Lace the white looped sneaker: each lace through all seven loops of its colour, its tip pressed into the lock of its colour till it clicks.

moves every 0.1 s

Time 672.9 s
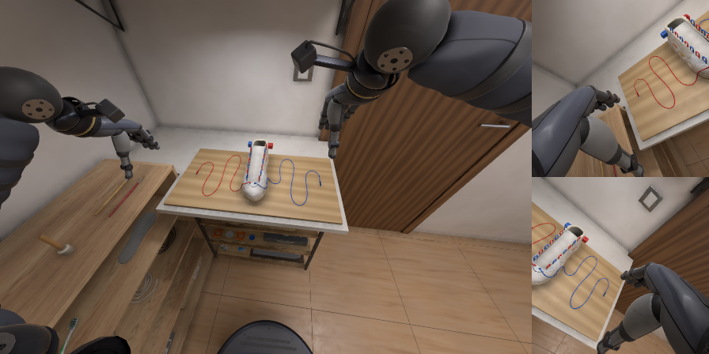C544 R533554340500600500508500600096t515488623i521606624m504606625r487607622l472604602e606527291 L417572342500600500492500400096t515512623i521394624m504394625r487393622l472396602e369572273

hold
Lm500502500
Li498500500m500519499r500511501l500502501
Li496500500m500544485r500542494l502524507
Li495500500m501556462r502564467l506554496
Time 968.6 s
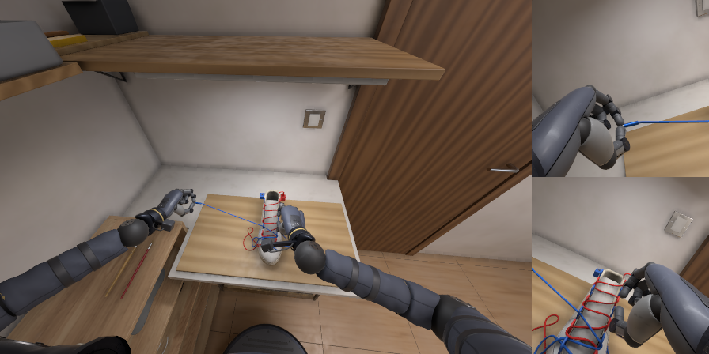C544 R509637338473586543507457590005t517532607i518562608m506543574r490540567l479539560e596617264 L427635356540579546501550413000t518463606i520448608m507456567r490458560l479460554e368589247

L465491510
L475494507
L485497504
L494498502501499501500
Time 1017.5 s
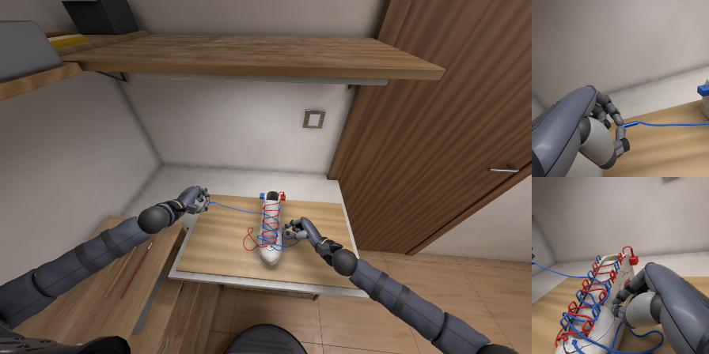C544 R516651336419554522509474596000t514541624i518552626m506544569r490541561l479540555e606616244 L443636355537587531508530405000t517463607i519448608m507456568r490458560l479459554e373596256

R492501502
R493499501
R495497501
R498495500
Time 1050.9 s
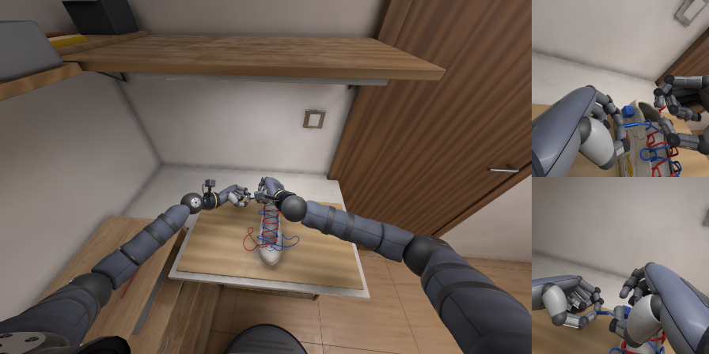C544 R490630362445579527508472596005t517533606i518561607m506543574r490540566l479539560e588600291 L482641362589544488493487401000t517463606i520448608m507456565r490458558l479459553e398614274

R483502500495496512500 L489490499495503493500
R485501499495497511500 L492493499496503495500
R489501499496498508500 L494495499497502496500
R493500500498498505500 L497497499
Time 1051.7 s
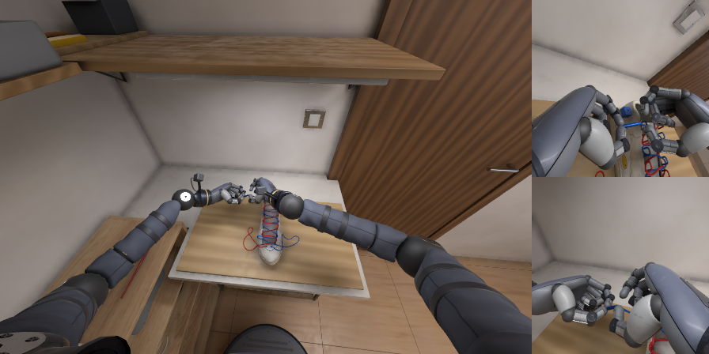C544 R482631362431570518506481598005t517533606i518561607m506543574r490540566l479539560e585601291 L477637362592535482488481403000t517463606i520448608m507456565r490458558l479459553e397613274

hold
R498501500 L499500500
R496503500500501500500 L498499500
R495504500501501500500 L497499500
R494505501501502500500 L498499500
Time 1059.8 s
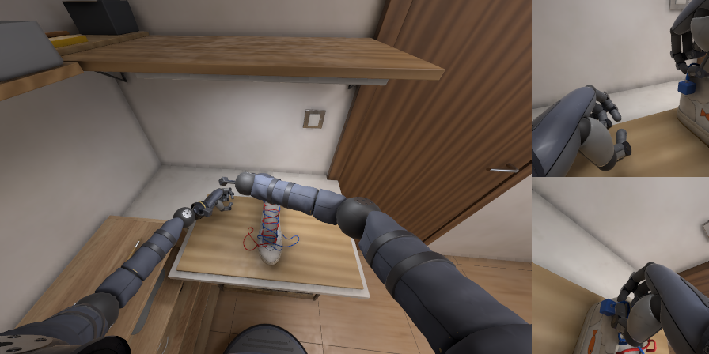C544 R495643374518598508526488596000t517537606i519553608m507545563r490543557l478541552e550586307 L461659374564572526492540409005t517468606i518438608m507457574r490460566l479461560e403621266

R501507500
R501507501
R501508500
R501509500
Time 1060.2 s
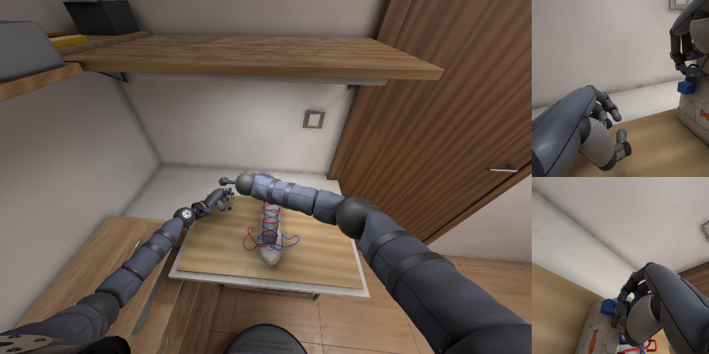C544 R495643374518598508526488596000t517537606i519553608m507545563r490543557l478541552e550587308 L461658374564572526492541409005t517468606i518438608m507457574r490460566l479461560e403621266

hold
R501508501
R501507500
hold
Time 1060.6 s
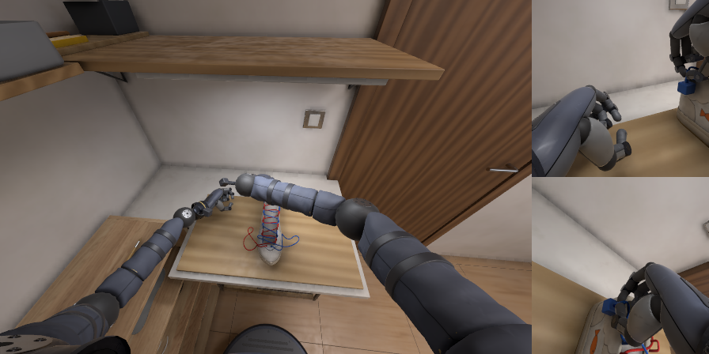C544 R495644375518598508526488596000t517537606i519553608m507545563r490543557l478541552e550587307 L461658374564572526492541409005t517468606i518438608m507457574r490460566l479461560e403621266

hold
R501506500r500500499l500501499
R501505500t502516490i503485489m500500502r500499501l500500501
Rt501505497i501498496m500499507r500498504l500500503
R501504500t500496501i499507500r500498505l501497506
Rt500495501i498508500m500498508r500499504l501498506
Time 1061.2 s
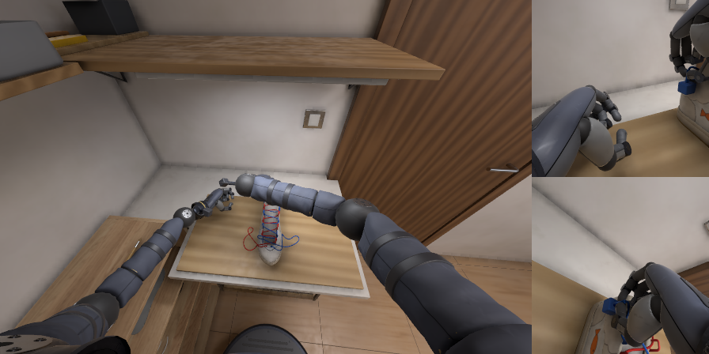C544 R495644374518598507526488596000t517538605i519555606m507543568r490541560l478541554e550587307 L461658374564572526492540409005t517468606i518438608m507457574r490460566l479461560e403621266

R501502501t500493502i498509501m500500506
Rt500496501i499504501r500500502l501499502
Rt500499500i500501500r500500502l500500502
R500497499i500499500r500500502
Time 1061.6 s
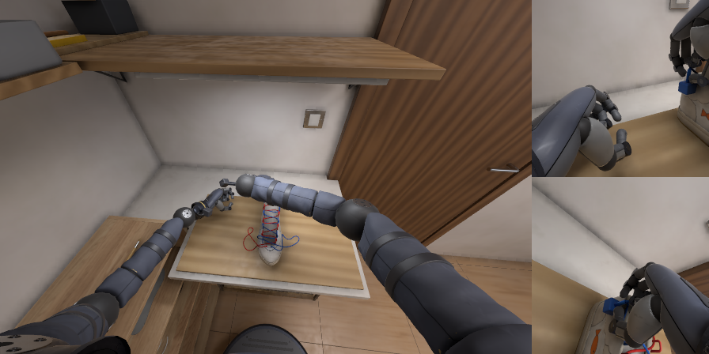C544 R495645374518598507526488596006t517532607i518563608m507543574r490541563l479539559e550587306 L461659374564572526492540409005t517468606i518438608m507457574r490460566l479461560e403621266

R499495499r500500502
R499491498i500499500r500500502e502493503
R501487495
R506483488501499501500
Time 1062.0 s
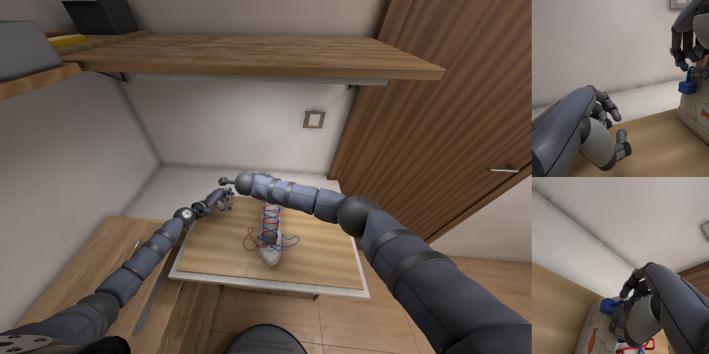C544 R495641373518598507526488596005t517532606i518562608m507543574r490541565l478539560e551585307 L461659374564572526492540409005t517468606i518438608m507457574r490460566l479461560e404621266

R512482479501498501500
R517482470501497502500
R521482465501497502500
R523482462502497502500e541498494
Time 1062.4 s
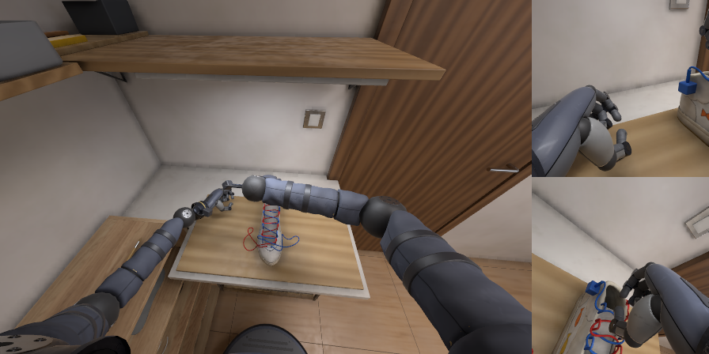C544 R501634361515598510523487596005t517532606i518562608m507543574r490541565l478539560e566585307 L461659374564572526492540409005t517468606i518438608m507457574r490460566l479461560e403621266

R523482461502496502500e540496493
R523482460501496502500e538497491
R523483461501497502500e535498489
R522483463501497502500e532497489
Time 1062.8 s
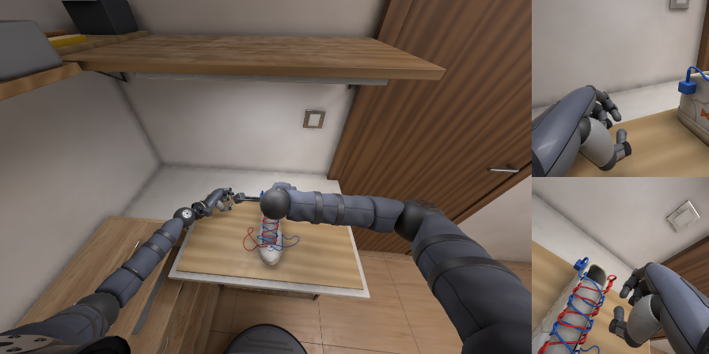C544 R511626345511598515518484597005t517532606i518562608m507543574r490541565l478539560e582584303 L461659374564572526492540409005t517468606i518438608m507457574r490460566l479461560e403621266

R520485467501497502500e528497489
R515489475501498502500e521498491
R510493484500498501500
R505497492
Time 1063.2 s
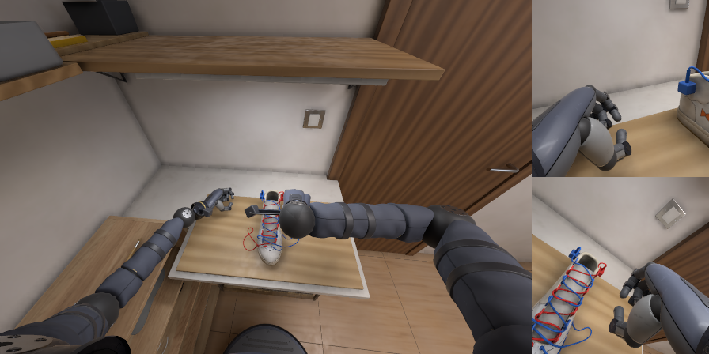C544 R518621334507598517515482597005t517532606i518562608m507543574r490541565l478539560e591583299 L461659374564572526492540409005t517468606i518438608m507457574r490460566l479461560e403621266

hold
hold
hold
hold
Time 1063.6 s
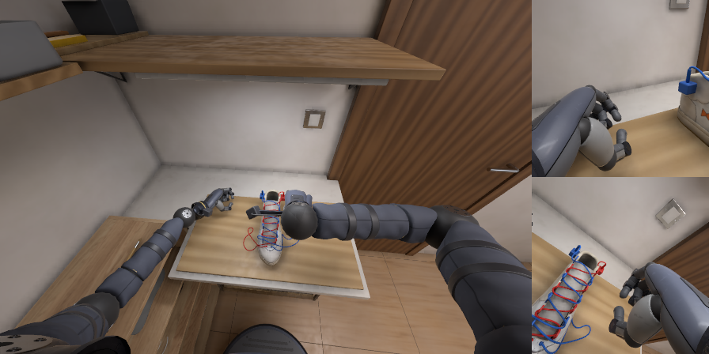C544 R518621334508598516514483597005t517532606i518562608m507543574r490541565l478539560e592583299 L461659374564572526492540409005t517468606i518438608m507457574r490460566l479461560e403621266

hold
hold
hold
hold
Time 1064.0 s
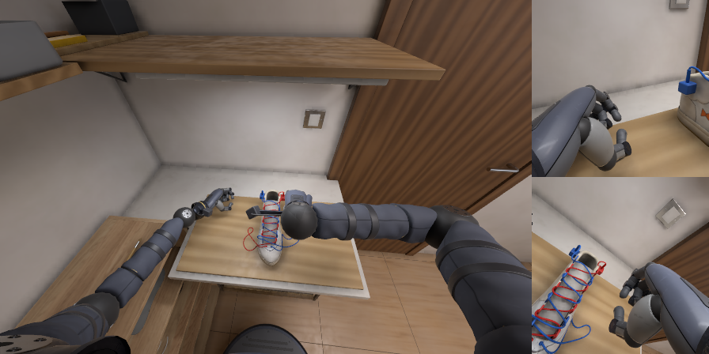C544 R518621334508598516514483597005t517532606i518562608m507543574r490541565l478539560e592583299 L461659374564572526492540409005t517468606i518438608m507457574r490460566l479461560e403621266

hold
hold
hold
hold
